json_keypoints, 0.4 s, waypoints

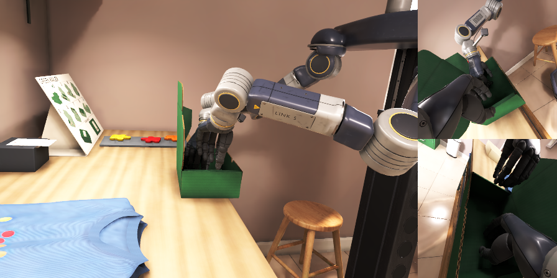R 514 -157 17, -1 -2 -100, 57 82 -2, 26, tips 15 26 124, 21 67 125, 4 68 125, -12 68 121, -27 70 109. L 532 -2 103, 1 -13 -99, 15 98 -12, 23, tips 15 -28 124, 21 -65 125, 4 -65 125, -12 -66 121, -28 -68 109. Base. Camera 797 677 331, -32 -92 -23, -95 31 7
{"right": {"points": [514.8, -154.6, 137.4, 500.6, -176.2, 18.0, 527.0, -138.2, 16.9], "thumb": [15.2, 26.0, 123.9], "index": [20.9, 66.7, 124.8], "middle": [4.1, 68.0, 125.1], "ring": [-12.1, 67.6, 121.4], "little": [-27.0, 70.0, 109.2]}, "left": {"points": [530.6, 13.5, 221.6, 535.6, 19.3, 100.0, 529.1, -22.6, 105.2], "thumb": [15.0, -27.7, 124.4], "index": [20.8, -65.4, 125.3], "middle": [4.1, -65.5, 124.9], "ring": [-12.3, -66.3, 121.3], "little": [-27.8, -68.3, 109.3]}, "base": [0.0, 0.0, 0.000]}

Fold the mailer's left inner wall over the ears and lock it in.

{"right": {"points": [514.2, -153.4, 124.6, 496.5, -179.0, 6.1, 524.6, -138.0, 3.5], "thumb": [15.2, 25.9, 123.9], "index": [21.9, 75.6, 127.8], "middle": [4.1, 66.0, 126.1], "ring": [-12.1, 67.5, 121.4], "little": [-27.0, 69.8, 109.2]}, "left": {"points": [539.5, 32.2, 214.9, 537.8, 1.5, 96.9, 532.5, -36.9, 114.8], "thumb": [15.2, -27.8, 124.4], "middle": [4.1, -65.3, 125.0], "little": [-27.7, -68.8, 109.3]}, "base": [0.0, -0.1, 0.000]}
